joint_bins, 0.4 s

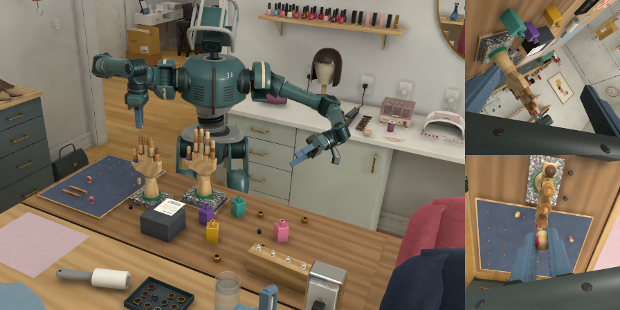R joints 120 46 -102 85 -70 101 -44, 493 -269 322, 0 0 -100, 99 -12 0, 14. L joints 54 66 -51 80 139 -62 -123, 545 304 212, 37 -85 -38, 72 0 70, 100. Torso joints 437. Base. Camera 2016 -13 960, -89 5 -45, 4 100 3

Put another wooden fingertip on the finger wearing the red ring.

125 130 127 132 126 124 129 0 128 128 128 128 128 128 128 231 128 128 128 128
